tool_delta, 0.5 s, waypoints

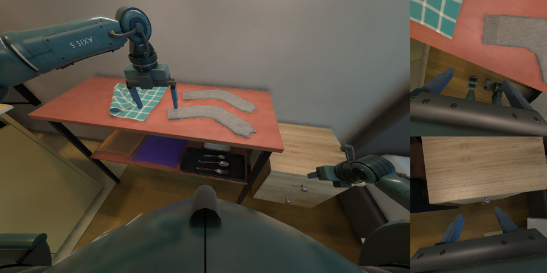R 474 521 261, 14 92 36, 99 -11 -10, 69. L -159 263 391, 0 100 0, 100 0 0, 110. Base. Head 0 47. Camera 1171, 0 73 68, 100 0 0

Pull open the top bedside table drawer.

R421530657492525505493 L500500500
